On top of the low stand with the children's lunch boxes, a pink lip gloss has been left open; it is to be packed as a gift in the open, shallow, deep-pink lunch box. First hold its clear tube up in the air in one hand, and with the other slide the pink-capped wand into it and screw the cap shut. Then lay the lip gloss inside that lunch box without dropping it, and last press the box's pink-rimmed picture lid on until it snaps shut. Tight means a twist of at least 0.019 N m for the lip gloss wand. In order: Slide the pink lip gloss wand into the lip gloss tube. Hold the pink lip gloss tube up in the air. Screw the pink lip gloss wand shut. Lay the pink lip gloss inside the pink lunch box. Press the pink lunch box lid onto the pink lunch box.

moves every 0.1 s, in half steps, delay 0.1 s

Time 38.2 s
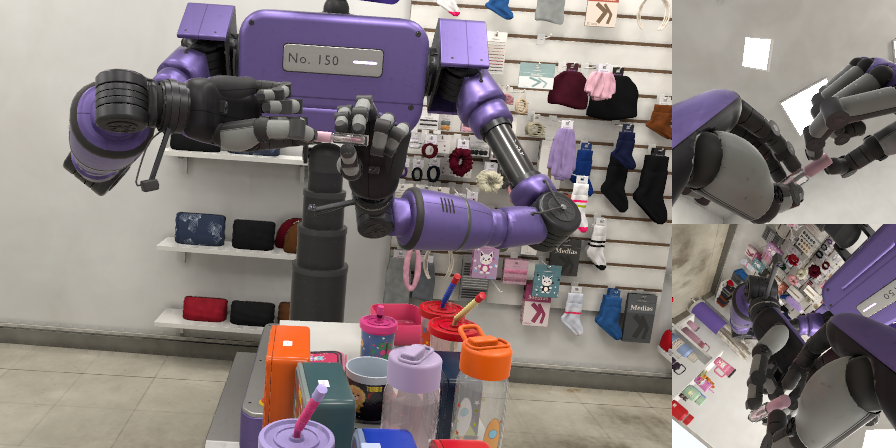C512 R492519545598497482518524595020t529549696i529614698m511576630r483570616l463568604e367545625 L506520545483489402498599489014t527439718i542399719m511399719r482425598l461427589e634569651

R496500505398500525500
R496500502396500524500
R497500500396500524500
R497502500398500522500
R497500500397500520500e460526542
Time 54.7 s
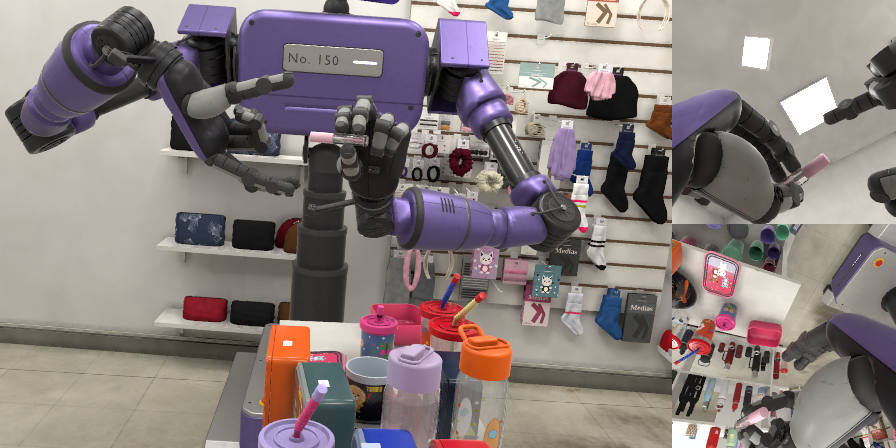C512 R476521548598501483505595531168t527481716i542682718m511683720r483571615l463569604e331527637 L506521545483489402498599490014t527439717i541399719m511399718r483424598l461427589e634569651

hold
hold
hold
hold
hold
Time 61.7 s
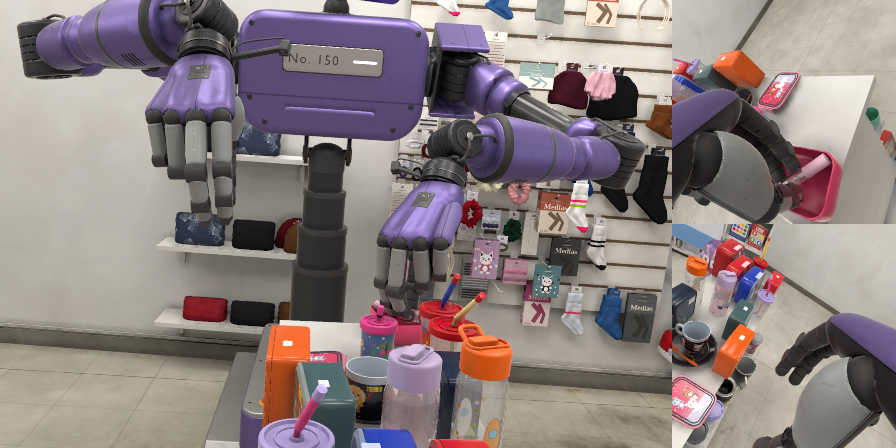C512 R455546511511599500501500400102t526517718i542646720m511646719r483571616l462568605e346487617 L538599553508600501555495583014t526439717i542399718m511399718r482425598l461427589e661526638

L499514504
L498514503
L499514502
L499514502
L499512502
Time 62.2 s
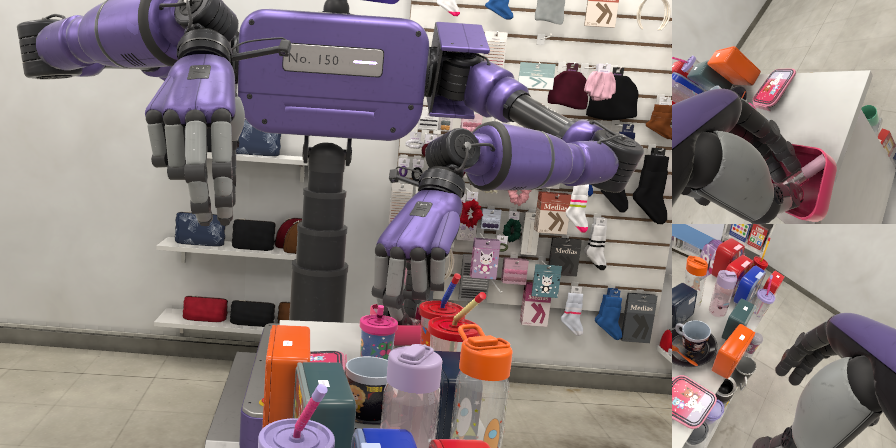C512 R455546511511599500501500400102t526517718i542646720m511646719r483571616l462568605e346487617 L538603553507600500555495583014t526439717i542399718m511399718r482425598l461427589e661528639

hold
hold
hold
hold
Lt500490498i499504499m500506498
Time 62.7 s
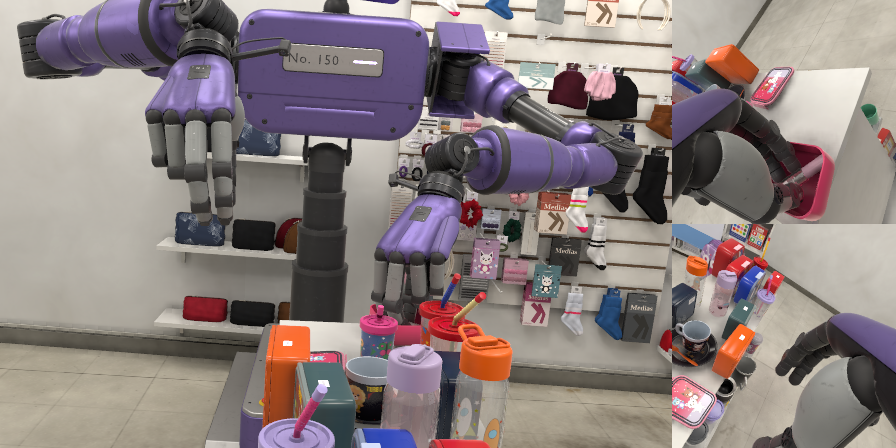C512 R455546511511599500501500400102t526517718i542646720m511646719r483571616l462568605e346487617 L538605553507600500555496583014t526439717i542399718m511399718r482425598l461427589e660529639

Lt500497499i500501499m500502499
Lt500501500i500499500m500499500l500500501
Lt500502500i500498500m500498500l500500501
Lt500503500i500497500m500497500l501500500
Li500497500m500497500l501500500
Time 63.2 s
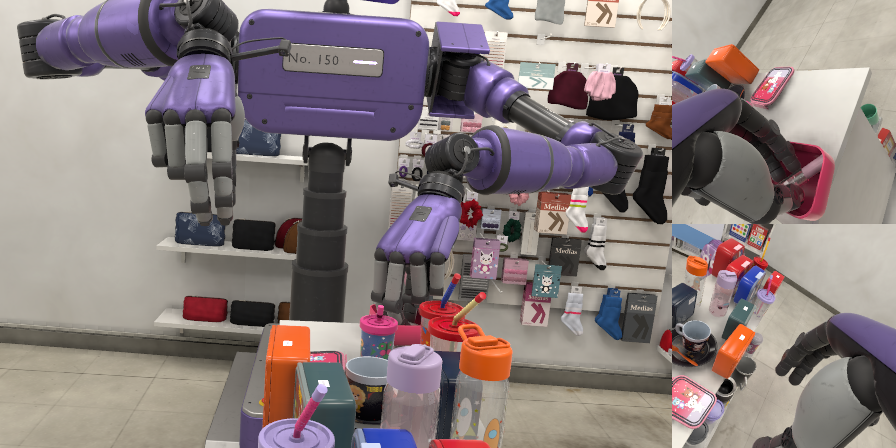C512 R455546511511599500501500400102t526517718i542646720m511646719r483571616l462568605e346487617 L538605553507600500555496583018t526441718i542398718m511397719r482425598l460427590e660529639

Li500498500
Lr500501501
L500496503m500499500l501501501
L500490503r501501501l500501501
L502482501
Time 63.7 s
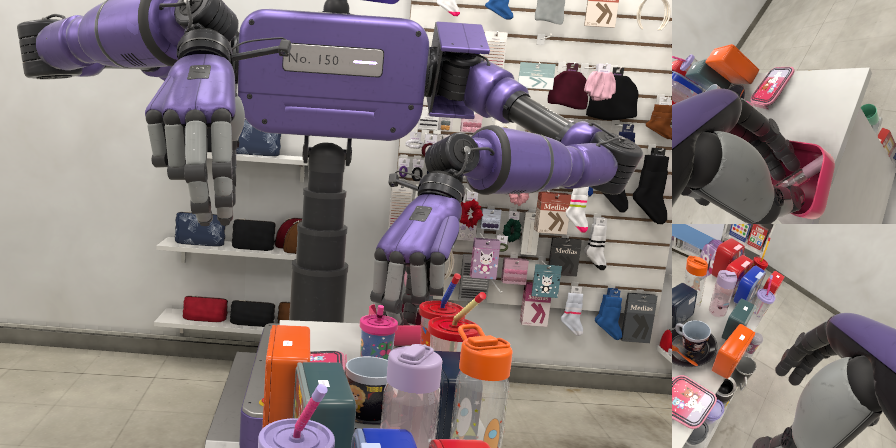C512 R455546511511599500501500400102t526517718i542646720m511646719r483571616l462568605e346487617 L538605553507600500555496583023t526443718i541395718m511394719r482426599l460427590e660529639

L502478501i500499501r501501503l500501503
L502478501i500498501m500499500r501505506
L500476500r500503510l502504506
L500472500i500499500r499500507l502501505
L500462503i500499500r499501506l503504506
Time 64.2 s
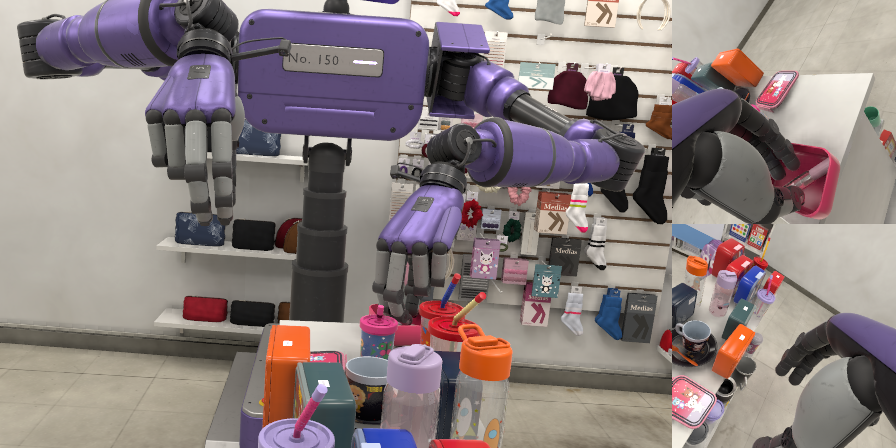C512 R455546511511599500501500400102t526517718i542646720m511646719r483571616l462568605e346487617 L538600553507600500555496584024t526443718i541394719m511393719r484430606l461430594e661527638

L502450501r499500504l502502505
L504430501r500500504l501502504e494468481
L513414502r500500503l500500503e500460483
L538410505500494503500r500500503l500499502e519462501
L563418508501488506500l500499502e539464521
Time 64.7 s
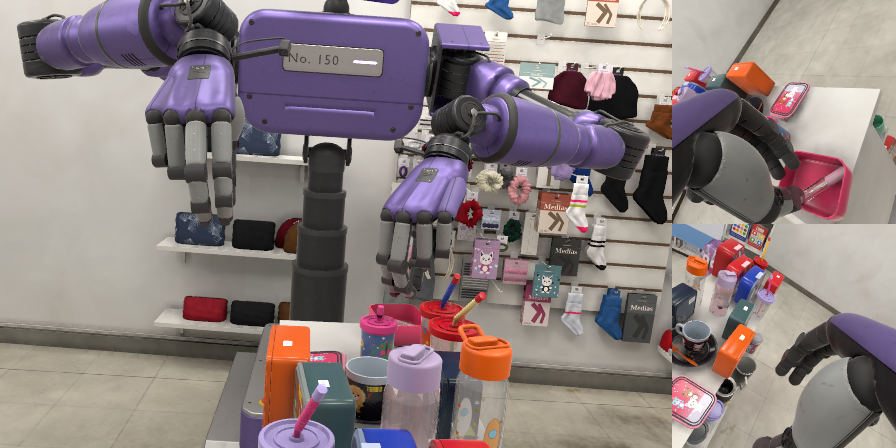C512 R455546511511599500501500400102t526517718i542646720m511646719r483571616l462568605e346487617 L540584553507600499555497584025t526443718i541393719m511393719r483430614l463433602e663519637

L579424507503488507500
R504498501 L584428506503488507500
R518508498 L590436508504488505500
R538522498 L596448510503490502500
R565540495e564524470 L602464509503492502500
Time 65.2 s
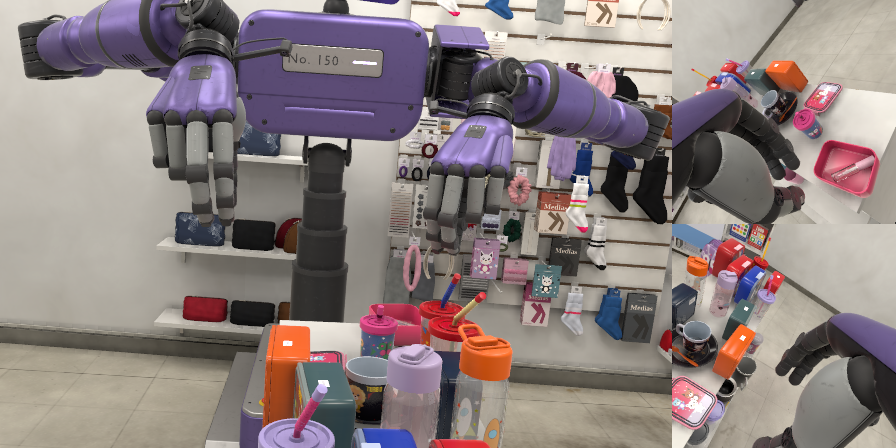C512 R457547510511599501501500400102t526517718i542646720m511646719r483571616l462568605e347487616 L560563555501600499545501589025t526443718i541393719m511393719r483430616l462432604e679509649

R580552491e580526464 L606474510503492500500
R587554491 L609478509504492498500
R589552493 L609476509504494498500
R587552491 L608476511503494500500e531476552
R585556492 L608476511501494498500e528474550
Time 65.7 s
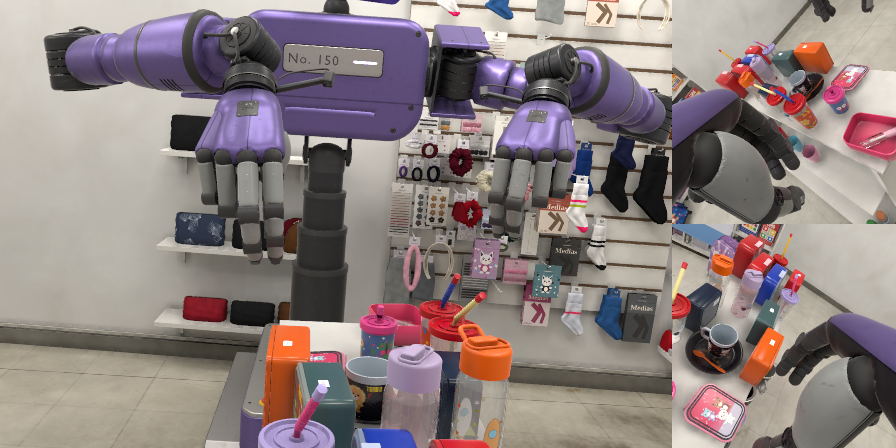C512 R478560508510599503501502400102t526517718i542646720m511646719r483571616l462568605e365493608 L588556557500600499540501592025t526444718i541393719m511393719r483430616l462432604e694502669

R576566493 L609476509501494498500e523478546
R564578497 L603478508503494500500
R546590498e551556497 L586482507503494500500
R530592502e538558502 L560488509501494498500
R518578503e525554506 L531492505
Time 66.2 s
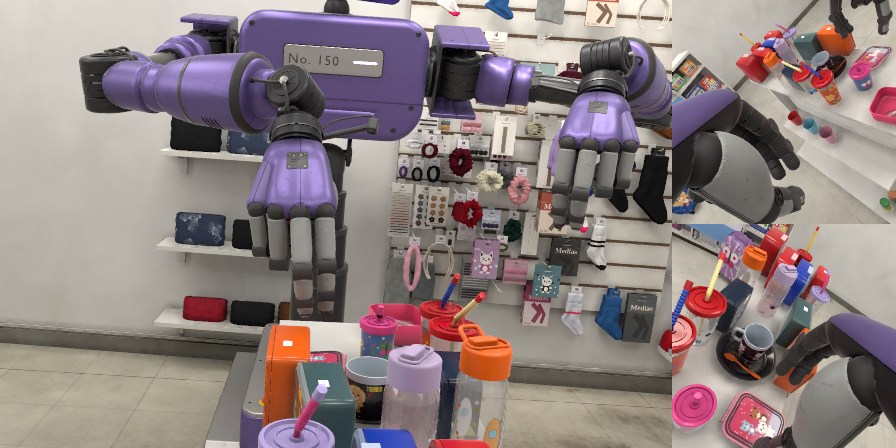C512 R496580506509600503501503400102t526517718i542646720m511646719r483571616l462568605e383502604 L615550559499600500535501594025t526444718i541393719m511393719r483430616l462432604e703493688

R509556504
R505526504
R502506504
hold
hold
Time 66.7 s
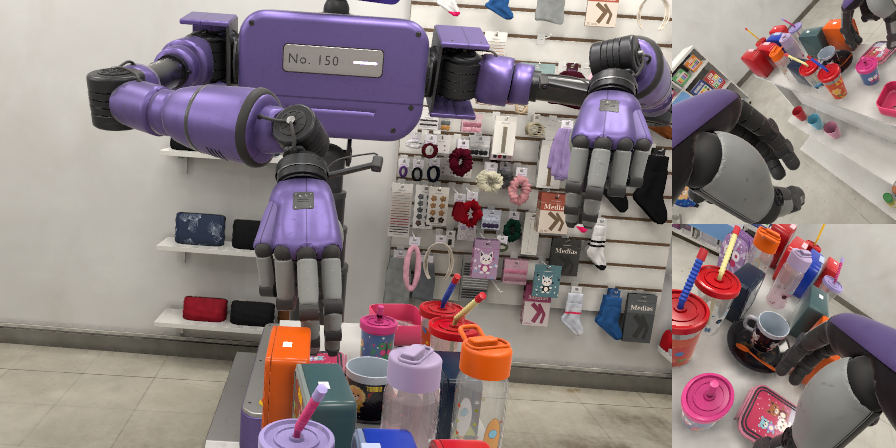C512 R499593505511599500501500400102t526517718i542646720m511646719r483571616l462568605e385509605 L619549560500600500534500594025t526444718i541393719m511393719r483430616l462432604e703493691

R500514500
R500528500
R500538503
R500538503
R499530502
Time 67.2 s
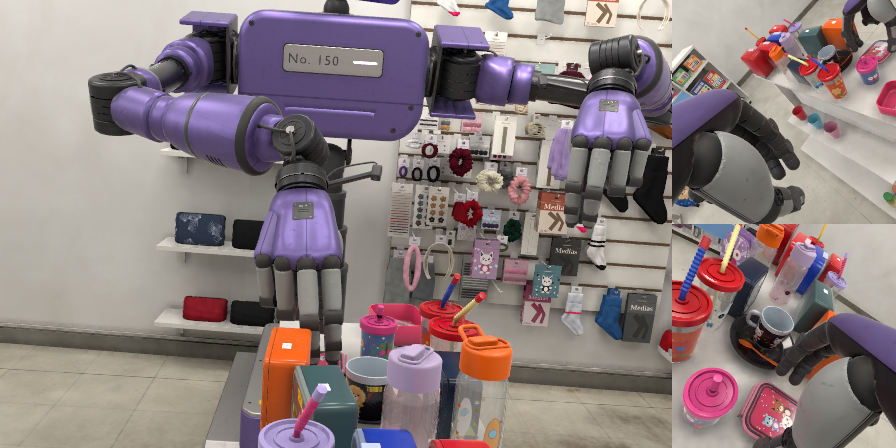C512 R499599505511599501501501400102t526517718i542646720m511646719r483571616l462568605e386512606 L619549560500600500534500594025t526444718i541393719m511393719r483430616l462432604e703493690

R499524502e520516502
R500518503
R500514503
hold
R498504503
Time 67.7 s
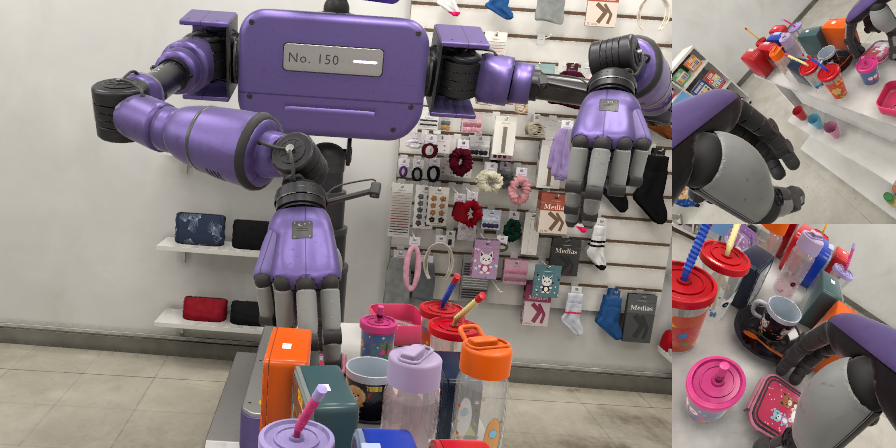C512 R500606505511599500501500400102t526517718i542646720m511645719r483571616l462568605e387515607 L619549560500600500534500594025t526444718i541393719m511393719r483430616l462432604e703492690

Rm501502501
hold
Rt500504500i500496500m500497501
Rt500512500i500488500m500488500
Rt500512500i500488500
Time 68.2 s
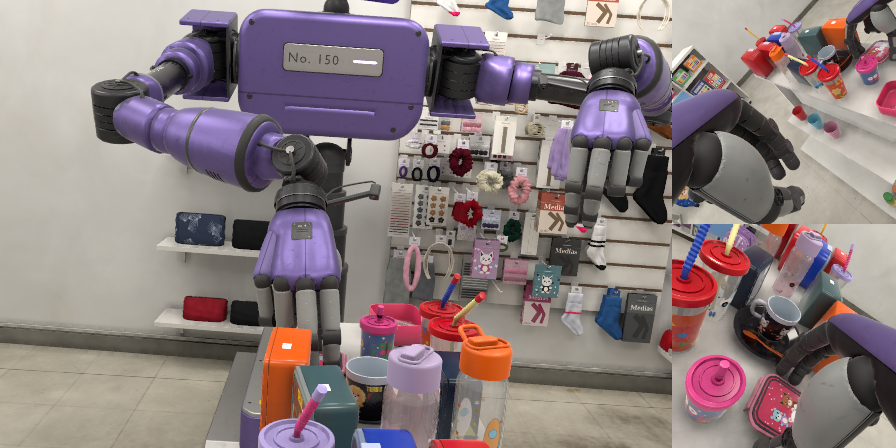C512 R499606505511599499501499400101t526518718i542645720m511645719r483571616l462568605e387516607 L619549560500600500534500594025t526444718i541393719m511393719r483430616l462432604e703492690

Rt500502500i500496500m500489500
Rt500503500i499500500m500501500r499500499l501500499
Rt501507499i499499499m499500499r499500495l501501496
Rt501511499i499498499m499500499l501501495
Rm500498499r500500495l501501496
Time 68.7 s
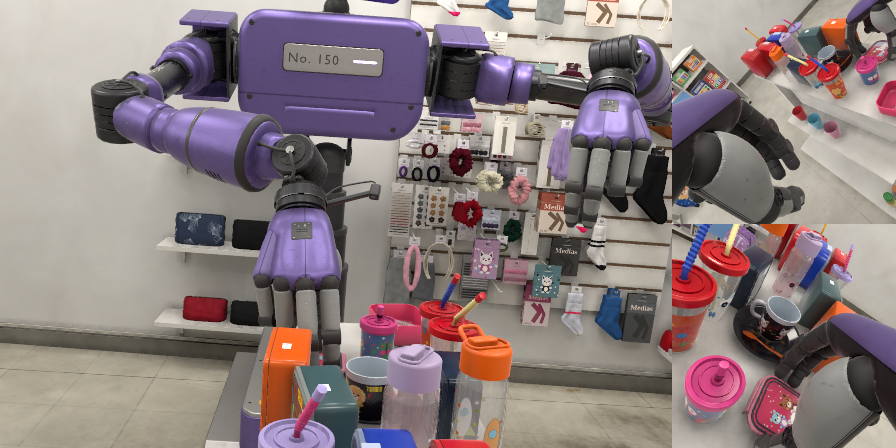C512 R499606505511599499501499400091t526522718i541639720m511639719r482570614l463569603e387516607 L619549560500600500534500594025t526444718i541393719m511393719r483430616l462432604e703492690

R499502502i500494500m500496500r500501495l501501496
Rr500501495l501501496
Rr500501495l501501496
R499500504t500510500i500495500r500501495l500501496
R499490504
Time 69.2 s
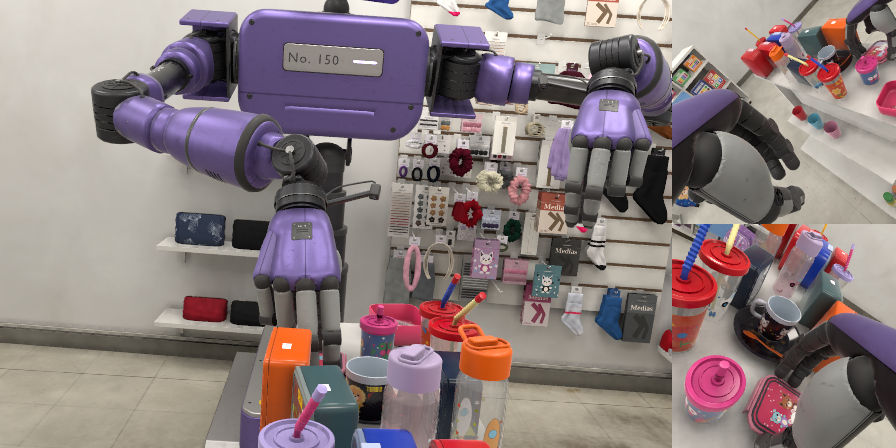C512 R500606505511599500501500400090t526523717i542639719m511639719r483571606l463571596e387516607 L619549560500600500534500594025t526444718i541393719m511393719r483430616l462432604e703492690

R500478503r500501495l500501496
R499462502
R499450504t501509499r499502496l500501497
R500434510e509472491
R501420516e505464489
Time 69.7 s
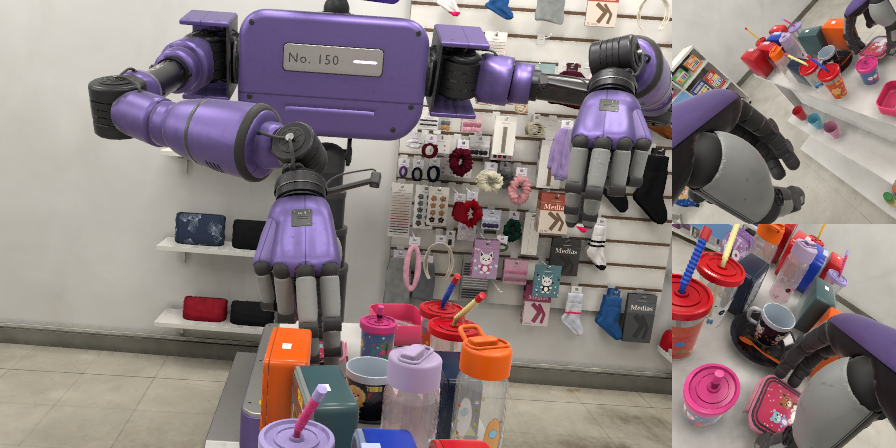C512 R499599505511599499500499400090t526524718i542639720m511640719r483572600l462572591e386513606 L619549560500600500534500594025t526444718i541393719m511393719r483430616l462432604e703492690

R501406523502498501500r500503498e499460492
R502404528503494502500e500460493
R505420528503484502500e495468496
R509448529502472504500e494480498 L500498503
R511476525502466504500
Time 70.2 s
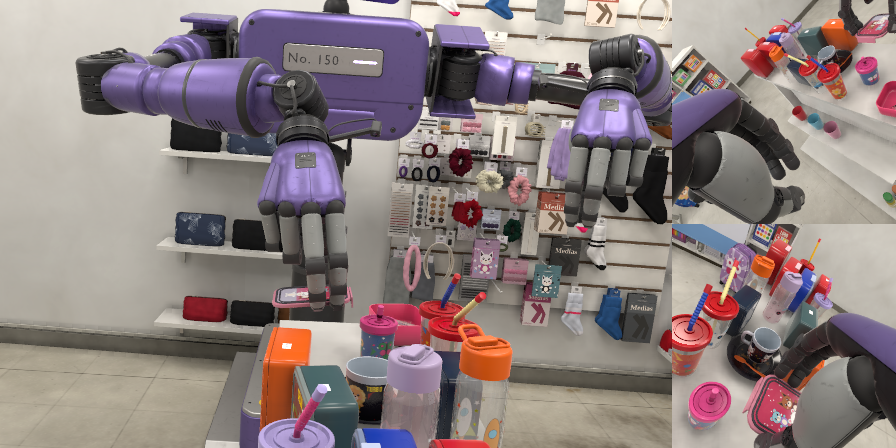C512 R500576511511599499506498400090t526524718i542639720m511640719r483575598l461573589e380501605 L619549560500600500534500594025t526444718i541393719m511393719r483430616l462432604e703492690

R511490523502464501500
R509496521500464500500
R509496521498464499500
R509496521498464499500
R509498521500464500500e499508502
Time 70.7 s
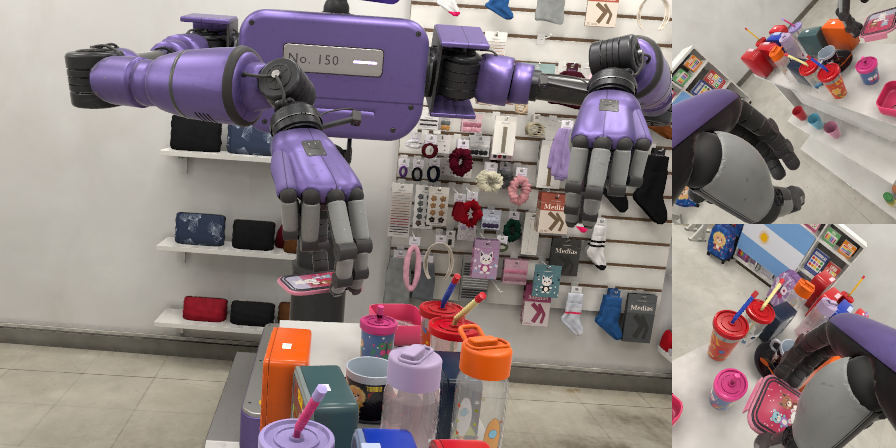C512 R502573517507600501539498408090t526524718i542639720m511640719r483575598l461573589e374500606 L619549560500600500534500594025t526444718i541393719m511393719r483430616l462432604e703492690

R511498523501466498500e502508501
R512496521500466497500e504512501
R510496520498466499500
R508498520498466499500
R509498521498466499500
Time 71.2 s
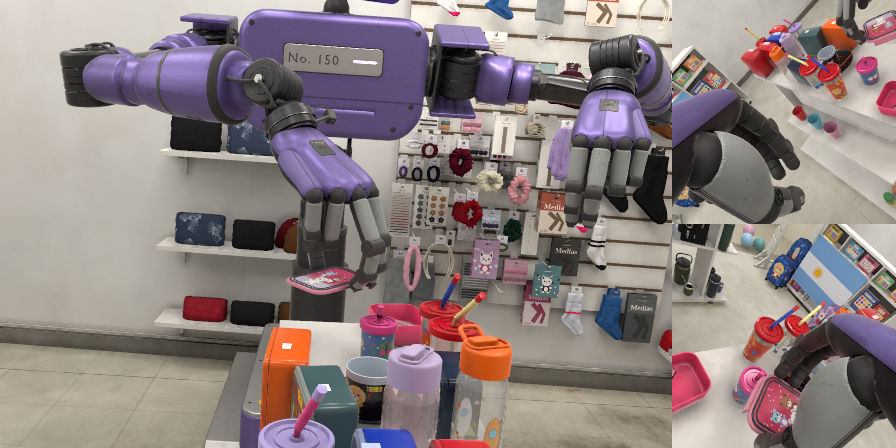C512 R505573522505600502568498427090t526524718i542639720m511640719r483575598l461573589e372499607 L619549560500600500534500594025t526444718i541393719m511393719r483430616l462432604e703492690

R509498521498466499500
R511498523498466499500
R511498523500466500500
R512498521500468500500e535516493
R512496521500466500500
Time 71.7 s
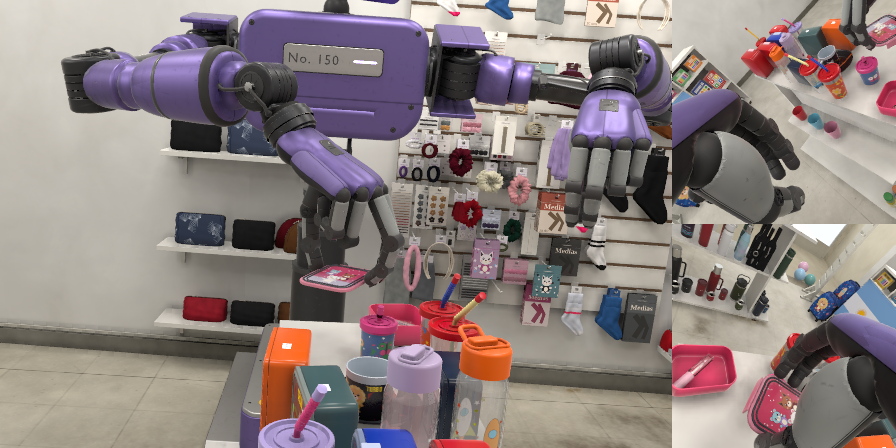C512 R508573528503600502589498455090t526524718i542639720m511640719r483575598l461573589e373502607 L619549560500600500534500594025t526444718i541393719m511393719r483430616l462432604e703492690

R511498523499466502500
R511498523499466502500
R509498521499466502500
R511500523500466503500
R511500523500468503500
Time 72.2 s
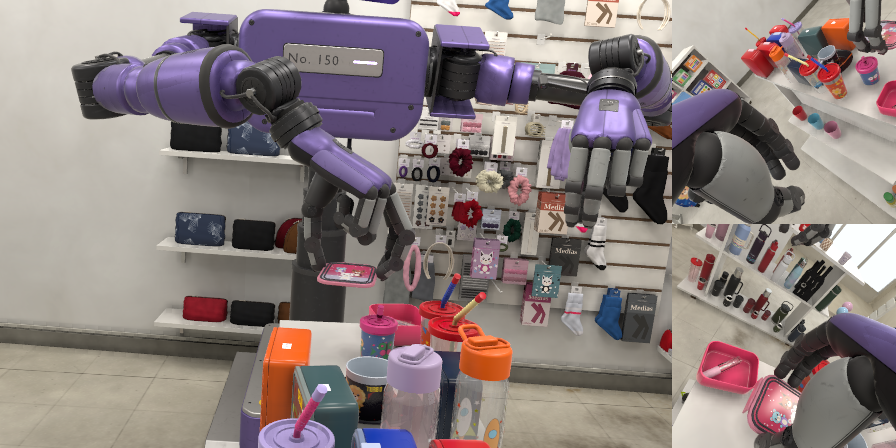C512 R511573533502600500599498488090t526524718i542639720m511640719r483576598l461573589e380505606 L619549560500600500534500594025t526444718i541393719m511393719r483430616l462432604e703492690

R518500523500468503500
R543498526500472503500e585502487
R572498530500478503500e601494486
R594498531499488504500e605492491
R598496528498498503500
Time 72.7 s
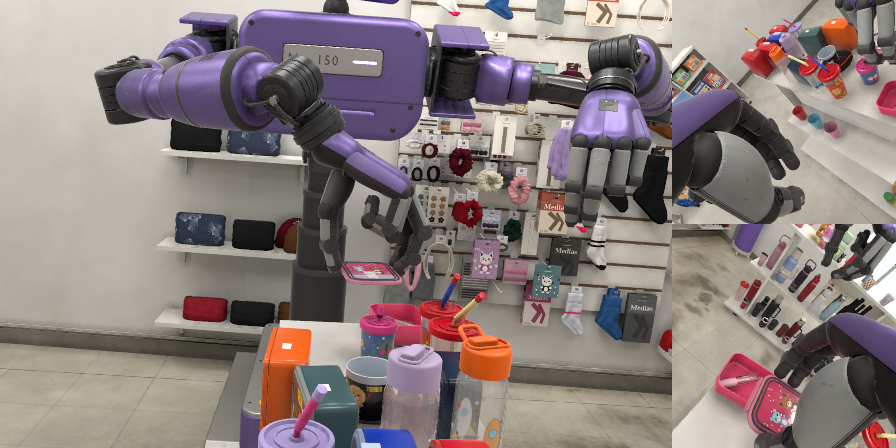C512 R520573540501600501599498517090t526524718i542639720m511640719r483576598l461573589e394505603 L619549560500600500534500594025t526444718i541393719m511393719r483430616l462432604e703492690

R580496523
R556498515
R529498508
hold
hold
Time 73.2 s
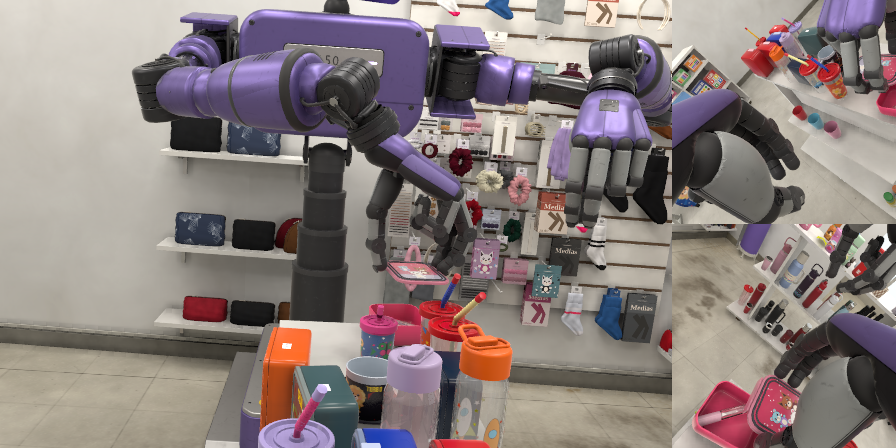C512 R539573544498600501598501519090t526524718i542639720m511640719r483576598l461573589e411503603 L619549560500600500534500594025t526444718i541393719m511393719r483430616l462432604e703492690

hold
hold
hold
R495512521
R490528537
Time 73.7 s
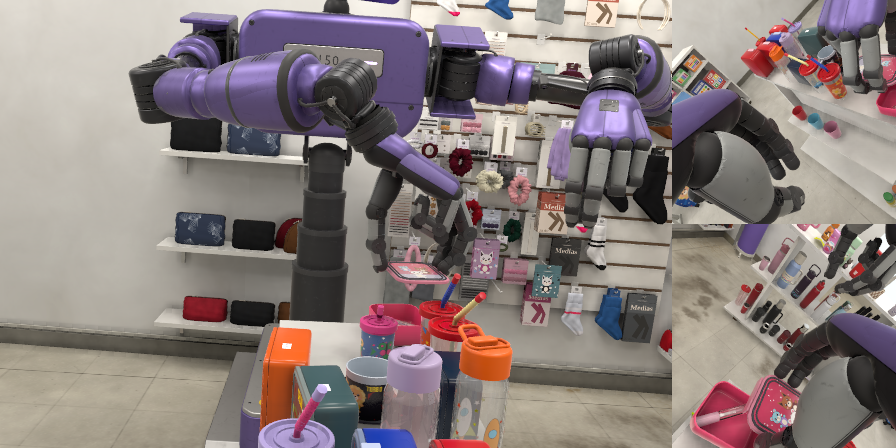C512 R539573544500600500598500518090t526524718i542639720m511640719r483576598l461573589e409504603 L619549560500600500534500594025t526444718i541393719m511393719r483430616l462432604e703492690

R487548552500502500500e471538509
R485556556e469540509
R489554546501500498500e483542510
R493546530
R495536514
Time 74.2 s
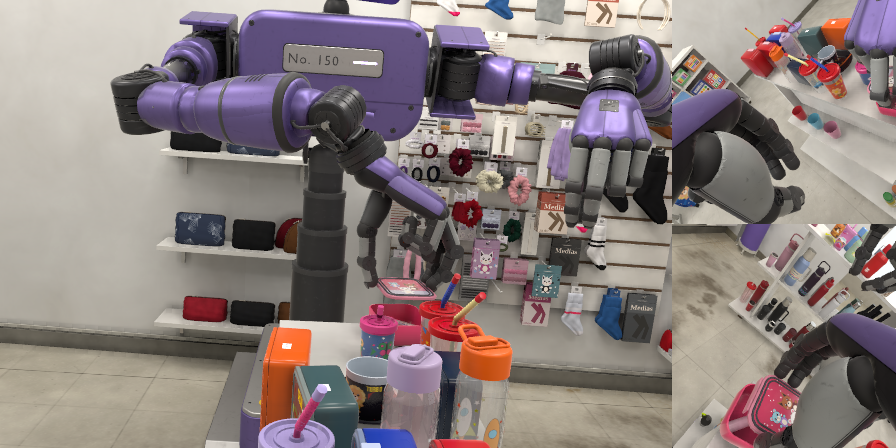C512 R536586556500600499599500517090t526524718i542639720m511640719r483576598l461573589e398511604 L619549560500600500534500594025t526444718i541393719m511393719r483430616l462432604e703493690

R498528506
R499522504
R500516503
R500510503
hold
